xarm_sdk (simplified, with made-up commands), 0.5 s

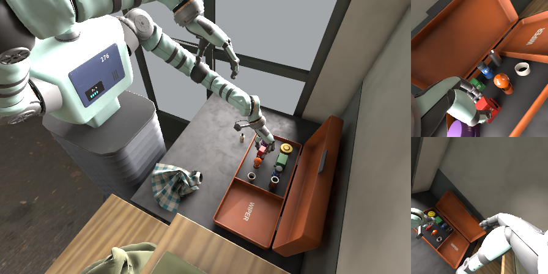R 471 57 1227, 0 0 -100, 100 0 0, 81, tips 13 -10 103, 18 89 104, 3 90 105. L 610 214 785, 0 -8 -100, -99 14 -1, 17, tips 13 -22 104, 18 -52 106, 3 -52 105. Base. Camera 677 -357 1527, -32 55 -77, 88 47 -3
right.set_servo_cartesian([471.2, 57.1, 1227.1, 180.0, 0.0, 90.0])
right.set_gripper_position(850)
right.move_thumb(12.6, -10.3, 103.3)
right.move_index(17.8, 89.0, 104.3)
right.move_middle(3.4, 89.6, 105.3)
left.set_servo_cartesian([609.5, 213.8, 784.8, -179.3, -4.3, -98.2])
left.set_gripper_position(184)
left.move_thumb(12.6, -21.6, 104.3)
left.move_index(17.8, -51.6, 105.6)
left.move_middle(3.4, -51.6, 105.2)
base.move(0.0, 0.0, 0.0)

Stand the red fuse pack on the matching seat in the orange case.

right.set_servo_cartesian([471.1, 57.0, 1227.0, 180.0, 0.0, 90.0])
left.set_servo_cartesian([608.1, 214.1, 776.1, -179.3, -4.3, -98.2])
left.set_gripper_position(25)
left.move_thumb(13.8, -33.3, 101.4)
left.move_index(17.2, -43.2, 103.1)
left.move_middle(3.7, -48.2, 104.0)
base.move(0.0, 0.1, 0.0)
